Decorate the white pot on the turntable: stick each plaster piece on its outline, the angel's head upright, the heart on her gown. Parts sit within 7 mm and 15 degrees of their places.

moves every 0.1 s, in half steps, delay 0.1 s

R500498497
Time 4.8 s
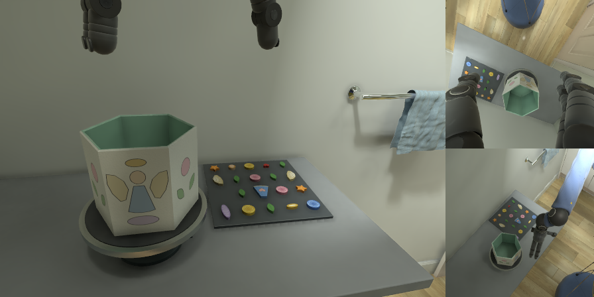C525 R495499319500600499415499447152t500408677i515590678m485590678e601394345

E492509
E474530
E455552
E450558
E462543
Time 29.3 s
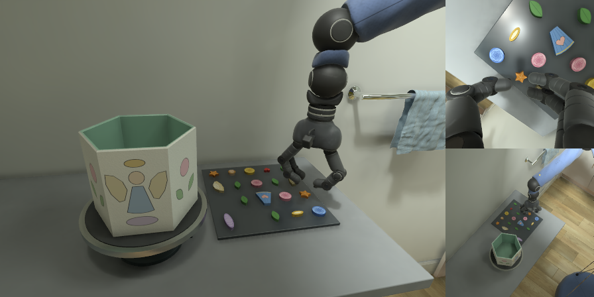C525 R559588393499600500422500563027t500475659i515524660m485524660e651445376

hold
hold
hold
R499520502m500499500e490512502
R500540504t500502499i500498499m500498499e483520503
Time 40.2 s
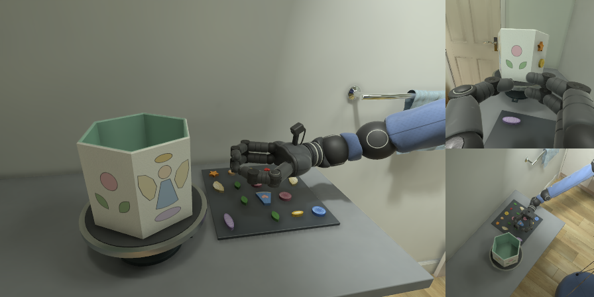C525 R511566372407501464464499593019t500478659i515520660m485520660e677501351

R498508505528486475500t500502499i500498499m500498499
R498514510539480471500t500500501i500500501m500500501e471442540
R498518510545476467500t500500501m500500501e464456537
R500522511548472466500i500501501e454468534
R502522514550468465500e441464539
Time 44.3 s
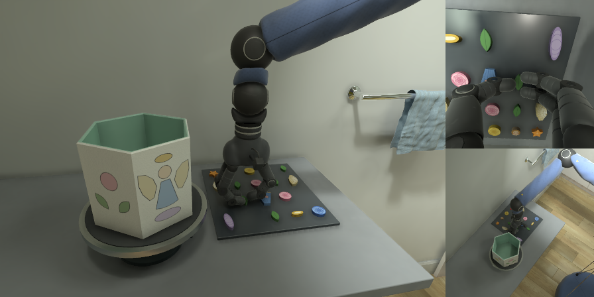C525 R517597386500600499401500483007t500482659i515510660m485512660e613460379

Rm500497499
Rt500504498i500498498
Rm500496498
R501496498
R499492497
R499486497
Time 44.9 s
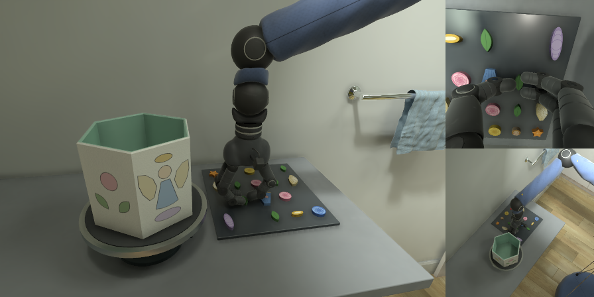C525 R518597386500600499401500483007t500482659i515511660m485513660e613460380

R499478497499500502500
R501470498498498505500
R500468496489492515500
R498474490480484531500
R494476484474476545500t500504498e612518488
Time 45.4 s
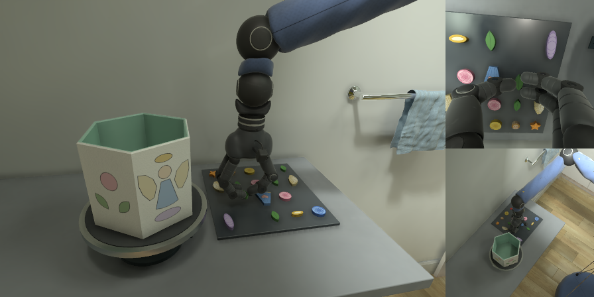C525 R517592386495600496402495481007t500482659i515511660m485513660e619458380

R485470476472472558500t500505497i500497499m500495497e622526482
R476460465476474564500e623536474
R469454460483476569500e619544468
R467450457492478573500t500506497e610548463
R465448456498482574500
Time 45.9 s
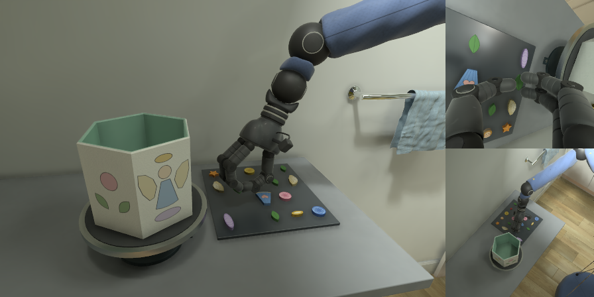C525 R512583379453584472423446466007t500482659i515511660m485513660e648464375

R465446460506486575500
R468450464512490576500
R473454468520494574500
R477462472528500571500
R484470477534504567500e535570461
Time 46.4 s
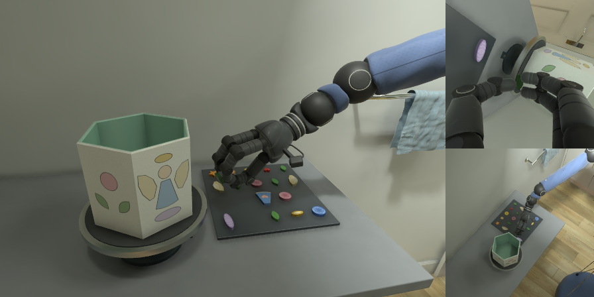C525 R502569370416544468474416452007t500482659i515511660m485513660e669478365

R488478482537508565500e520572465
R492486488537510556500
R495496491531510544500
R496498494522508529500
R492500494511506516500
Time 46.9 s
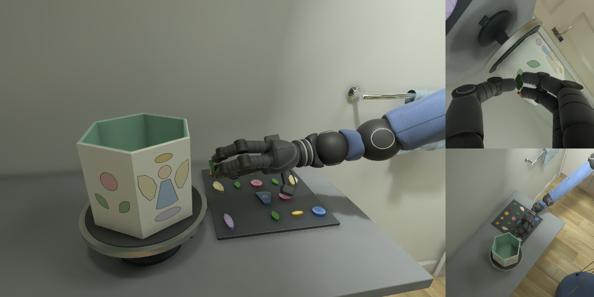C525 R499564367402506480510431428007t500482659i515511660m485513660e673494357

R489498495
R492498494
hold
hold
hold
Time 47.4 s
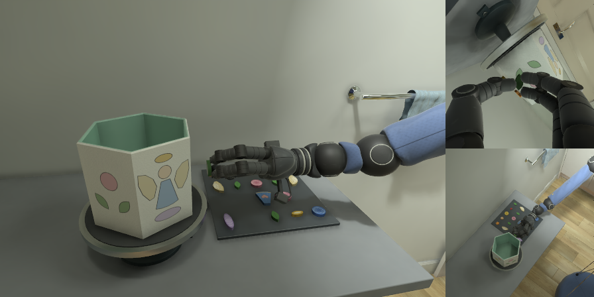C525 R498564367401500483513435425007t500482659i515511660m485513660e672498356

R483496495500498500500
R465496491
R457496490
R463498490t500505497i500498499
R473496492t500504498i500498500m500495498
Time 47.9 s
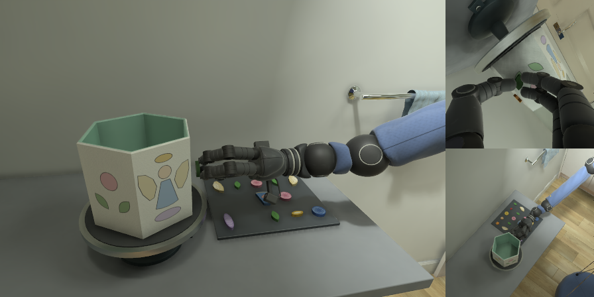C525 R491564365402500482514435425007t500482659i515511660m485513660e668500357

R483496495
R489496495
R492496494t500505497i500498499m500495497
R493498495m500494497
Rt500506497
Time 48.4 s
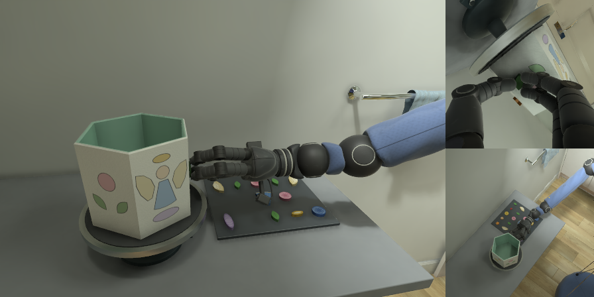C525 R488564365402500482514435425007t500482659i515511661m485513660e665501357

Ri500497499
Rt500505497i500498499
Rt500503498i500499499m500496498
Rt500501499m500499499
Rt500499500i500501500m500501500
Rt500498500i500502500m500502500
Rt500496500i500504500m500504500
R499496497t500496500i500508500m500506500
Rt500499500i500506500
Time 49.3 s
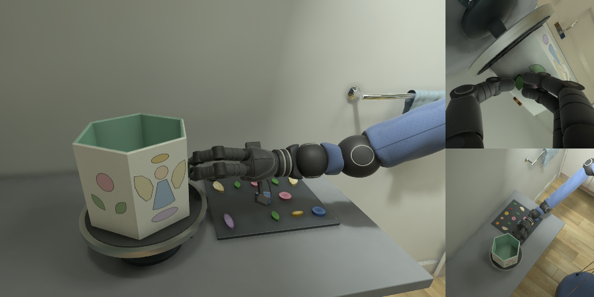C525 R488564365402500482514435425012t500479659i515514660m485515660e664501358

hold
Rm500501500
hold
R503498499
R514496502499498497500
R527496503497498492500e520472504
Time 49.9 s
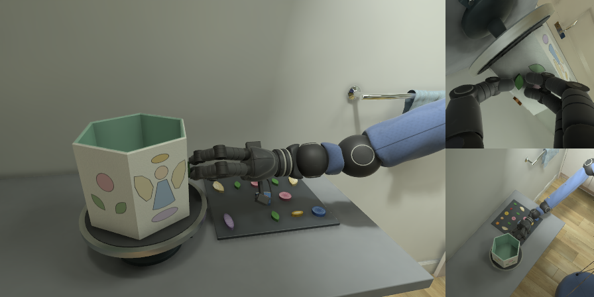C525 R488564365402500482514435425017t500479659i515519660m485519661e665501358

R534498508489496475500
R537502516482494457500
R545508531477494444500
R561520545476498435500
R575526557480502432500
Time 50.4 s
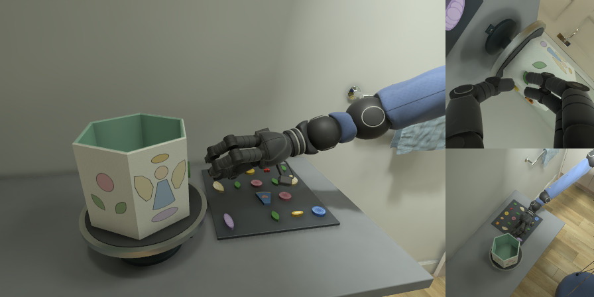C525 R498566370407528477493424436017t500479659i515519660m485519661e671487361

R584530568484504432500e492414527
R586536573488508433500e475420531
R584536577492512435500
R582536578496516435500
R580532577500518436500
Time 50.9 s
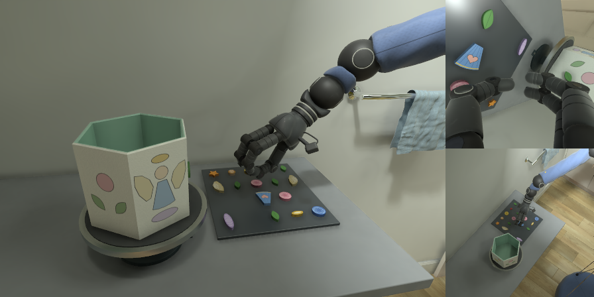C525 R521577389434571477446433448017t500479659i515519660m485519661e670467367

R575532573503522434500e426452533
R571530571508526432500e404454539
R555520559514526434500
R540514542516526439500
R521506522516524448500
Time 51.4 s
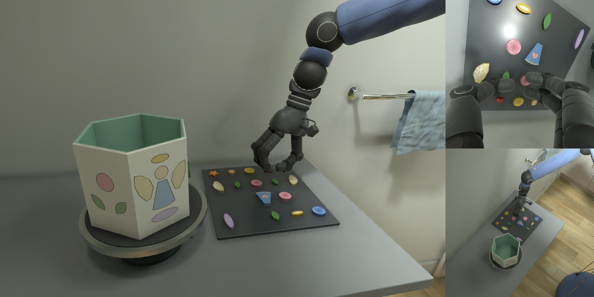C525 R540586407477597491411475463017t500479659i515519660m485519660e652456375

R507500510515518461500
R499502502510510478500
R501506498505504489500
R500506496
hold
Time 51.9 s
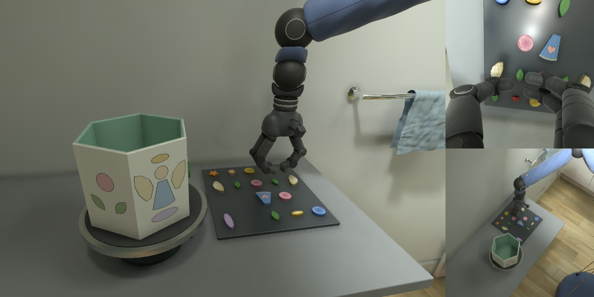C525 R542588410500600500404500472017t500479659i515519660m485519661e636453378

R499498497500500500500
hold
R499496497
hold
R499498497
R499512497
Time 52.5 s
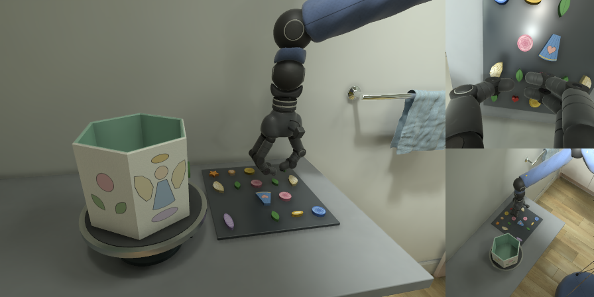C525 R542588409500600500404500472017t500479659i515519660m485519661e635454379

R499526497e484514502
R499532497
R499530497500502500500
R501524498
R501514498
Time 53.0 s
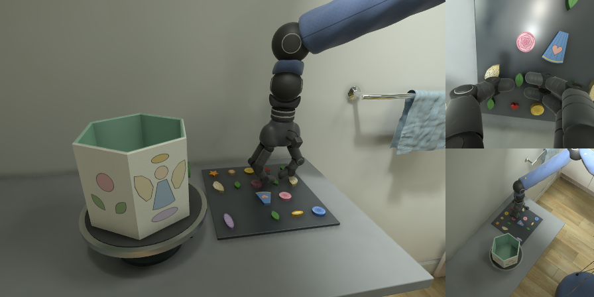C525 R542596410500600500404500473017t500479659i515519660m485519661e633457379

hold
R500498496
hold
R499498497
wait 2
Rt500505500i500495500m500495500
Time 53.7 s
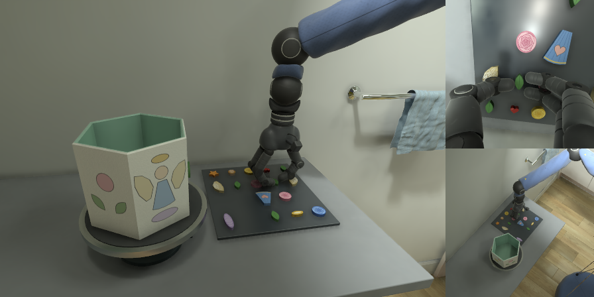C525 R542597410500600500404500473017t500479659i515519660m485519661e632458379

Rt500506500m500494500
Ri500494500
Rt500499499i500494499m500494499
Ri500494500m500494500
Rt500500499i500499500m500499500
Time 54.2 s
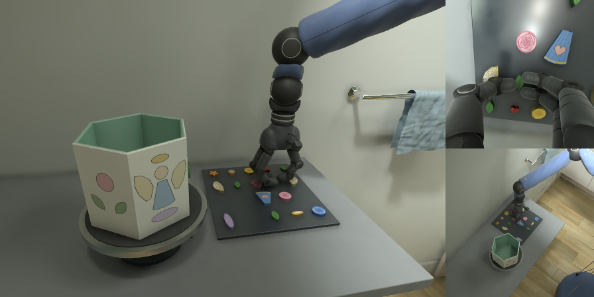C525 R542597410500600500404500473007t500482659i515512661m485512660e632458379

Rt500503499i500499499m500500499
Rt500506498i500499498m500499498
Rt500506497i500497497m500497497
R499496497
R499492497i500495498m500495498
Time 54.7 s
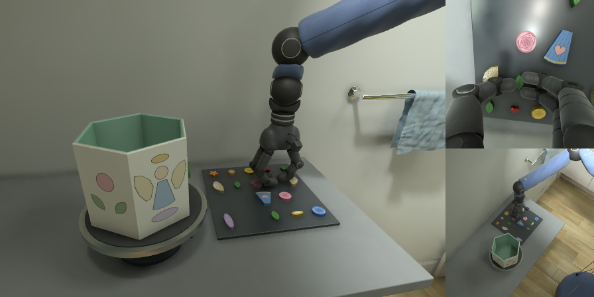C525 R542597410500600500404500473007t500483659i515512660m485513660e632458379

R499488497t500506497
R499482497
R499468493
R493452486499496502500
R480444467499480513500
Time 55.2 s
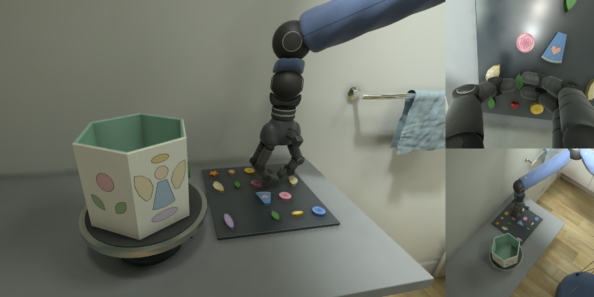C525 R542593409500600500404500473007t500483659i515512661m485512661e633456379

R469442451498464525500e560480492
R471450448499452537500e586486483
R473460453501444542500
R476466456506442546500
R476472456509444548500
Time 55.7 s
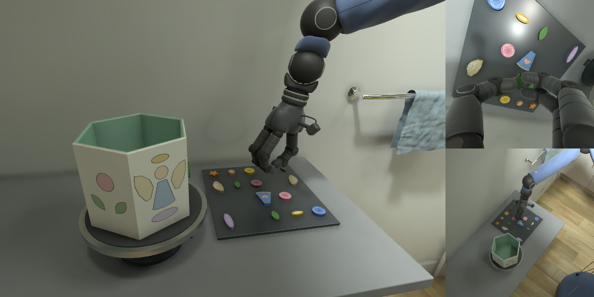C525 R534580398474596496424477439007t500483659i515512661m485512661e650451376

R476472456514446548500
R476474456518446549500
R475478454523448552500e576522466
R475478454527452553500
R473480453529456552500
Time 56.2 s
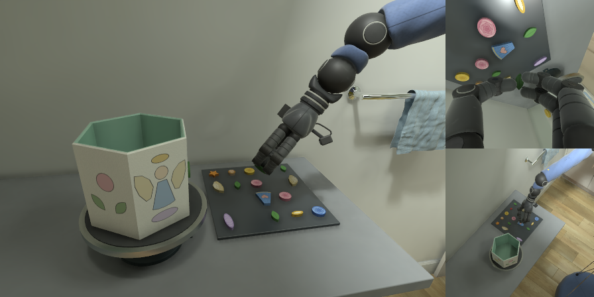C525 R527574387440579489474468409007t500483659i515512661m485512661e671456368

R470484454534458552500
R468488453537462554500
R470490454539464555500
R468490453541468555500e510546487
R466492454543474556500
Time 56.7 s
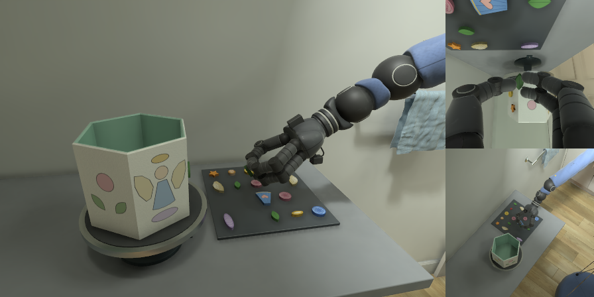C525 R518569375415550484518498402007t500483659i515512661m485512661e681465362

R463492455546478555500
R464494453547482556500
R460490452549488557500
R455490449546492553500e458578497
R450486450537496540500e453564501
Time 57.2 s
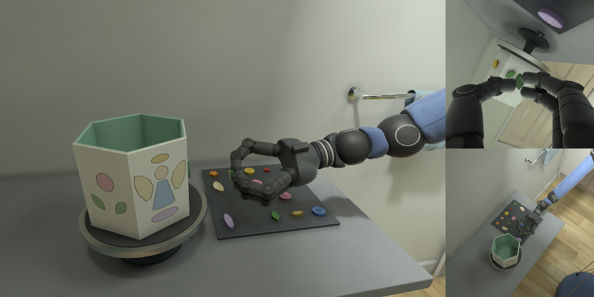C525 R508566364403514481523548416007t500483659i515512661m485512661e677480360

R449484453523500528500e455552502
R460488467511500516500
R475492482
R488498493
hold
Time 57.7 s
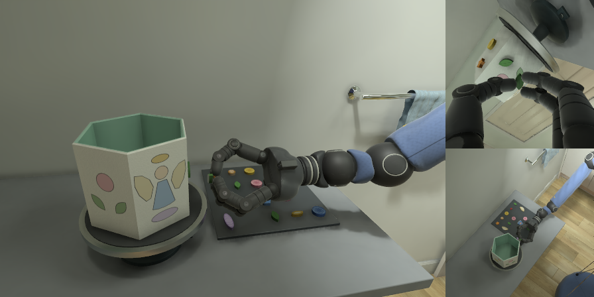C525 R499563356402500481515564424007t500483659i515512661m485512661e668490361

hold
hold
R483498495
R465498489503500499500
R457498488
R463500490
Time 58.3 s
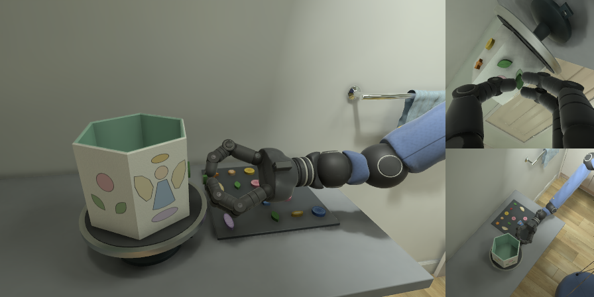C525 R495564355402500481515564424007t500483659i515512661m485512661e665491362

R475500491
R485498494
R491496496
R491496496t500505498i500495497m500495497
hold
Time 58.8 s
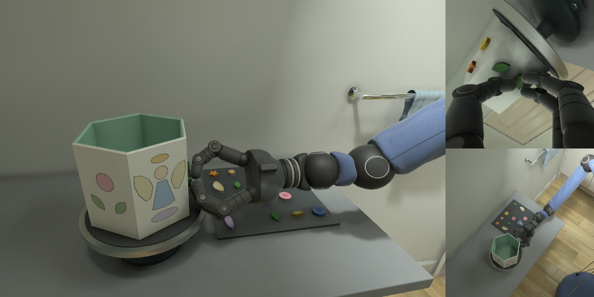C525 R489564354402500481515564425007t500483659i515512661m485512661e661493363

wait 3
Rt500504498i500496497m500496497
Rt500501499i500498499m500499499
Rt500499500i500501500m500501500
Rt500497500i500502500m500502500
Rt500496500i500504500m500504500
Rt500495500i500505500m500505500
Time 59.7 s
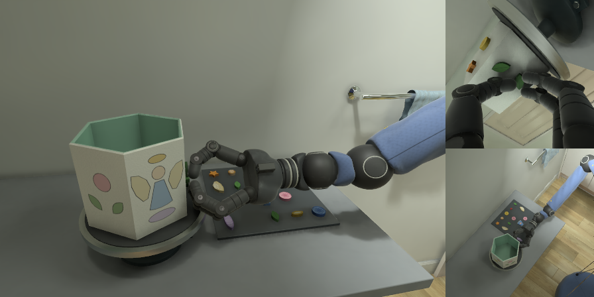C525 R488564354402500481515564425009t500482659i515513661m485513661e660494363

Rt500490501i500512500m500512500
Rt500493500
Ri500507499
R499498497
hold
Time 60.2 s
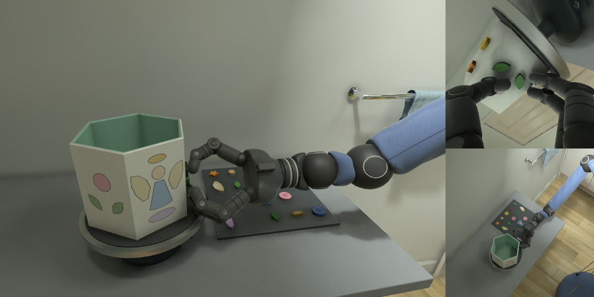C525 R488564354402500481515564425030t500472659i515525661m485525661e660494363

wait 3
R503498499
R515498500499500497500
R527496503496498494500
R529496508487496479500e525452509
R527500512478494462500e523428517
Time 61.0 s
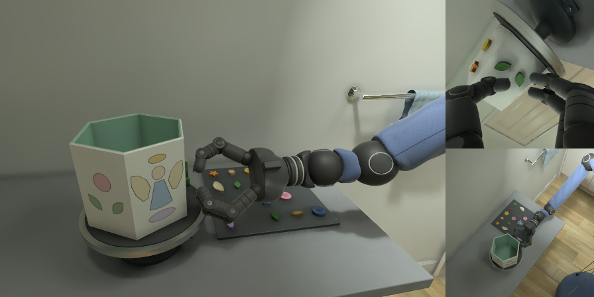C525 R492564355402503480517562423032t500472659i515526660m485526661e663492362

R532506527472496448500e524412519
R539514541469500441500e518412519
R546518555470504439500e506412520
R550524566474508436500
R554530576476512435500
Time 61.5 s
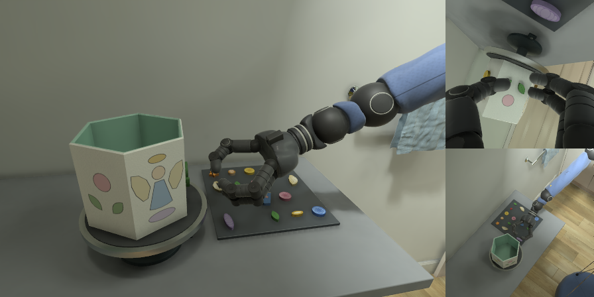C525 R502569365412541475538526411032t500472659i515526660m485526661e667472367

R555532583479518434500
R554532590483522434500
R553532589489526436500e432440531
R549530587493530436500
R546526584497534437500
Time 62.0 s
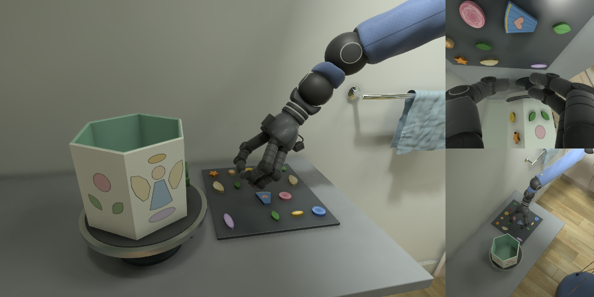C525 R517580388441578479523492403032t500472659i515526660m485526661e659456373

R541522575501536439500
R534518566504538441500
R524512550510540443500
R515508535513538447500e371478520
R505502518512532457500e384484514
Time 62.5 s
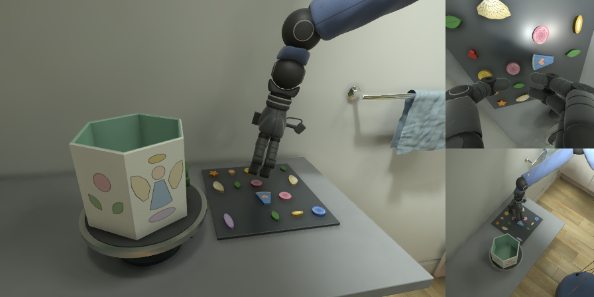C525 R528586405481598493484490402032t500472659i515526660m485526661e636447379

R499500506512524468500e407492507
R498502499508514482500
R497506497
R499506497
hold
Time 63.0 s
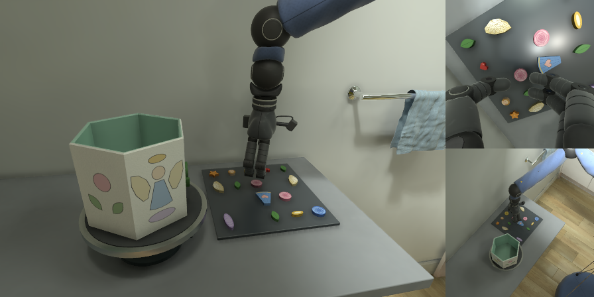C525 R529588408500600501469500405032t500472659i515526660m485526661e619444380

hold
hold
hold
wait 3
R501498498
hold
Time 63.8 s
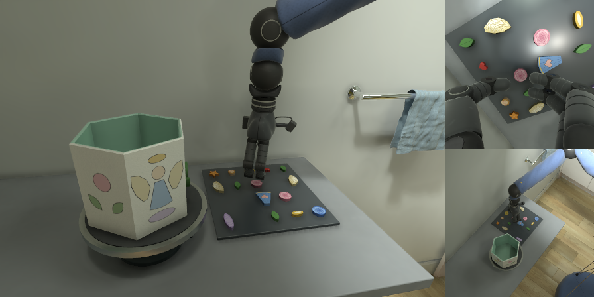C525 R528588408500600501469501405032t500472659i515526660m485526661e618445381

hold
hold
R500510496
R500526496498500499500
R500534496
R499532497
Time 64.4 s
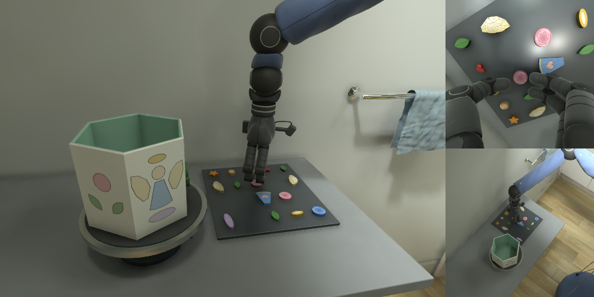C525 R529592407500600500469500405032t500472659i515526660m485526661e617447380

R499524497
R497514497
hold
R500500496
hold
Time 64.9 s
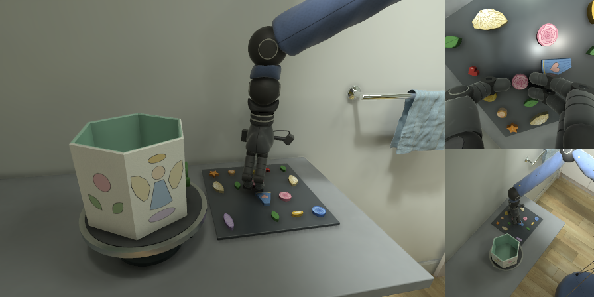C525 R528597407500600500469500405032t500472659i515526660m485526661e616451380

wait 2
Rt500507499i500495500m500494499
hold
Rt500505500i500495500m500494500
Rt500498500i500495500m500495500
Rt500498500i500500499m500499500
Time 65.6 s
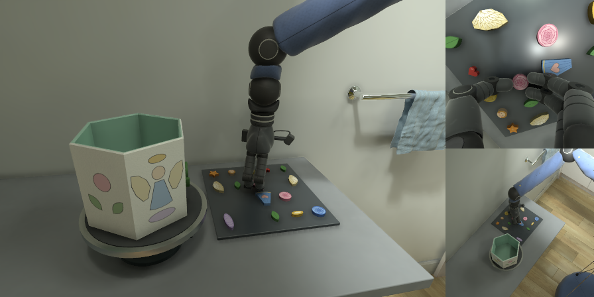C525 R529597407500600500469500405022t500477659i515522660m485522660e616451380

Rt500501499i500500499m500499499
Rt500503498i500499499m500498498
Rt500504498i500497499m500497498
hold
Rt500504499m500496499
Rt500503499i500497500
R501494498
R501492498
R499488497
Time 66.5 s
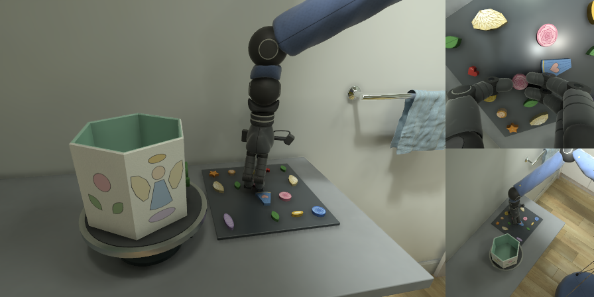C525 R529597407500600500469500405021t500476659i515520660m485521660e616451380

R499480497
R499468497499500502500
R496468494490508513500e536492498
R495474487479518528500
R492476474470526539500t500504498i500497498
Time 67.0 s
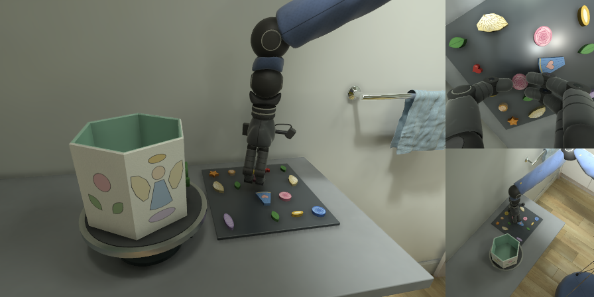C525 R528592407497600497467496406021t500476659i515520660m485520661e620448380

R482468457464532547500m500496498
R468456440460534550500t500505498i500496498
R458444427458534549500
R450434416459534548500e608556465
R447430413457534547500e601558459
